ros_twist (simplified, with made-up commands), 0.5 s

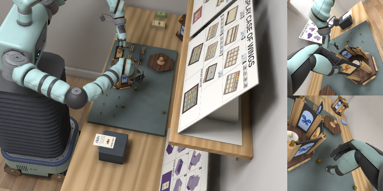R 591 -30 919, 0 0 -100, 70 72 0, 24, tips 12 21 105, 20 58 106, 6 58 105. L 490 107 1020, 1 -2 -100, -49 87 -3, 0, tips 13 -32 105, 20 -45 105, 6 -45 105. Base. Camera 636 -1214 2199, 0 65 -76, 99 10 9

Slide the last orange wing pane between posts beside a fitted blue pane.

right_twist: {linear: {x: 0.000, y: 0.000, z: 0.000}, angular: {x: 0.00, y: 0.00, z: 0.00}}
right_gripper: {position: 0.024}
right_thumb: {thumb_x: 0.000, thumb_y: 0.000, thumb_z: 0.000}
right_index: {index_x: 0.000, index_y: 0.000, index_z: 0.000}
right_middle: {middle_x: 0.000, middle_y: 0.000, middle_z: 0.000}
left_twist: {linear: {x: -0.016, y: -0.009, z: -0.084}, angular: {x: 0.10, y: -0.18, z: -0.06}}
left_gripper: {position: 0.000}
left_thumb: {thumb_x: 0.000, thumb_y: 0.000, thumb_z: 0.000}
left_index: {index_x: 0.000, index_y: 0.000, index_z: 0.000}
left_middle: {middle_x: 0.000, middle_y: 0.000, middle_z: 0.000}
cmd_vel: {linear: {x: 0.000, y: 0.000}, angular: {z: 0.000}}
